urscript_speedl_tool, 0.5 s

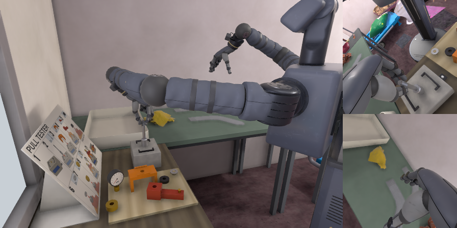R 261 139 1135, 0 100 0, -70 0 71, 96, tips 15 -12 123, 21 106 124, 4 106 125, -13 107 122, -28 104 102. L -125 313 833, 0 100 0, -100 0 -2, 8, tips 16 -35 125, 24 -59 126, 6 -58 125, -10 -43 56, -22 -42 51. Base. Camera 505, 0 32 95, 100 1 0

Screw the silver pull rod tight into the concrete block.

speedl(in_tool([0.000, 0.000, 0.000, 0.00, 0.00, 0.00]), a=5) # right
rq_move(0) # right
set_thumb([0.000, 0.000, 0.000]) # right
set_index([0.000, 0.000, 0.000]) # right
set_middle([0.000, 0.000, 0.000]) # right
set_ring([0.000, 0.000, 0.000]) # right
set_little([0.000, 0.000, 0.000]) # right
speedl(in_tool([0.003, 0.000, 0.000, 0.00, 0.00, -1.73]), a=5) # left
rq_move(226) # left
set_thumb([0.000, 0.000, -0.002]) # left
set_index([0.000, 0.000, 0.000]) # left
set_middle([0.000, 0.000, 0.000]) # left
set_ring([0.000, 0.005, 0.012]) # left
set_little([0.001, 0.004, 0.010]) # left
set_base([0.000, 0.000, 0.000])
